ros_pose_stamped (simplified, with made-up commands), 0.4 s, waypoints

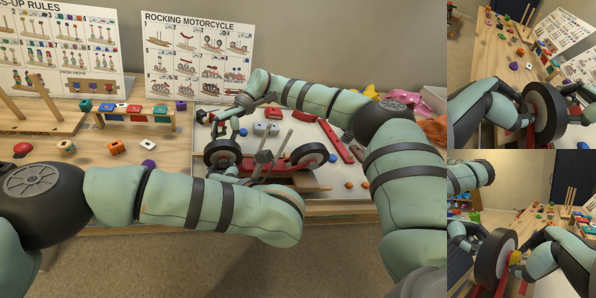R 534 -216 98, -66 29 -70, 35 94 6, 12, tips 12 22 104, 12 56 105, 5 38 53. L 477 -193 95, 78 -49 -39, -35 -86 38, 9, tips 14 -24 104, 13 -54 105, 6 -37 52. Base. Head -25 31. Camera 237 -40 454, 58 -36 -73, -39 -91 13
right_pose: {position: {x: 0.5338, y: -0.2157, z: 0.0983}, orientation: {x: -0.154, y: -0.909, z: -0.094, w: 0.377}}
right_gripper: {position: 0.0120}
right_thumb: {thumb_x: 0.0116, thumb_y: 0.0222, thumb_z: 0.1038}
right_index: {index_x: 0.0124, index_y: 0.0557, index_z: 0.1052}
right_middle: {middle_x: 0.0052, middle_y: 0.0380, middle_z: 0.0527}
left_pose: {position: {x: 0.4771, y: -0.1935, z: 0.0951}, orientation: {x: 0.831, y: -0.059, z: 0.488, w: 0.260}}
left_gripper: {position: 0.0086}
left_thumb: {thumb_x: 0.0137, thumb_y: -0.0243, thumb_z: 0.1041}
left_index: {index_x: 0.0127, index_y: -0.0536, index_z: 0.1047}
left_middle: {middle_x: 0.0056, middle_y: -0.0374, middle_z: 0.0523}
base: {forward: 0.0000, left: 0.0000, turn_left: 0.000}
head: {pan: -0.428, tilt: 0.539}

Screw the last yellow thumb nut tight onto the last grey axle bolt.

right_pose: {position: {x: 0.5339, y: -0.2142, z: 0.0980}, orientation: {x: -0.221, y: -0.885, z: 0.076, w: 0.403}}
right_gripper: {position: 0.0000}
right_thumb: {thumb_x: 0.0162, thumb_y: 0.0511, thumb_z: 0.0916}
right_index: {index_x: 0.0188, index_y: 0.0246, index_z: 0.0902}
left_pose: {position: {x: 0.4775, y: -0.1932, z: 0.0953}, orientation: {x: 0.831, y: -0.059, z: 0.488, w: 0.260}}
left_gripper: {position: 0.0000}
left_thumb: {thumb_x: 0.0147, thumb_y: -0.0543, thumb_z: 0.0901}
left_index: {index_x: 0.0182, index_y: -0.0251, index_z: 0.0900}
base: {forward: 0.0000, left: 0.0002, turn_left: 0.000}
head: {pan: -0.426, tilt: 0.539}
